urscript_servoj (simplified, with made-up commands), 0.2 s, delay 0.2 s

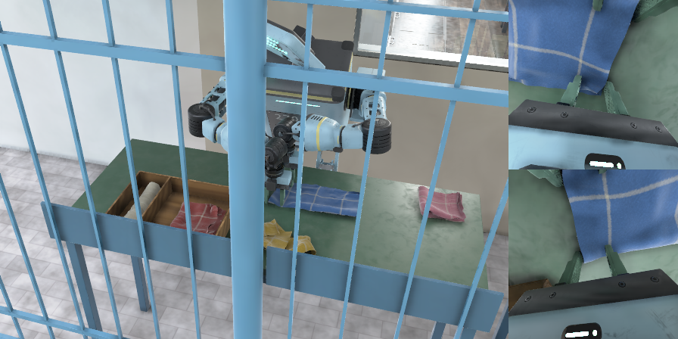R joints 121 12 -91 87 91 -88 -106, 511 1 13, -3 3 -100, 0 100 3, 43. L joints 128 15 -98 116 87 -85 102, 398 8 14, 11 3 -99, 0 -100 -3, 43. Torso joints 341. Base. Camera 1933 330 1170, -79 -22 -58, -27 96 0
right: servoj([2.1105, 0.2131, -1.5898, 1.5143, 1.5966, -1.5304, -1.8444])
right: rq_move(155)
left: servoj([2.2287, 0.2532, -1.7084, 2.0216, 1.5159, -1.4767, 1.7720])
left: rq_move(155)
set_torso([0.341])
set_base([0.000, 0.000, 0.0000])

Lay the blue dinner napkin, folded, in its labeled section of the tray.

right: servoj([2.1032, 0.1965, -1.5879, 1.4923, 1.6027, -1.5280, -1.8484])
right: rq_move(181)
left: servoj([2.2247, 0.2719, -1.7099, 2.0328, 1.5110, -1.4697, 1.7653])
left: rq_move(181)
set_base([0.000, 0.000, -0.0001])
